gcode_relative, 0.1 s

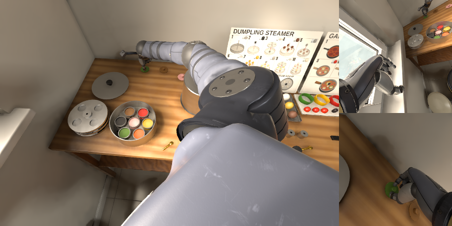R 625 -577 885, 0 0 -100, 70 -72 0, 9, tips 15 29 124, 15 63 126, 6 43 74, -10 40 66, -21 39 60. L 420 261 1255, 0 0 -100, -77 63 0, 40, tips 15 -9 124, 15 -84 126, 6 -44 74, -10 -40 66, -21 -39 59. Base. Head -56 58. Camera 89 -57 1529, 30 -44 -85, -83 -56 0

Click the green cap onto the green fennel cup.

T1 G91 G1 X0.1 Y-0.2 Z-0.3 A0.0 B0.0 C0.0 S2.9
T1 M100 (index) 1.0 -1.1 0.0
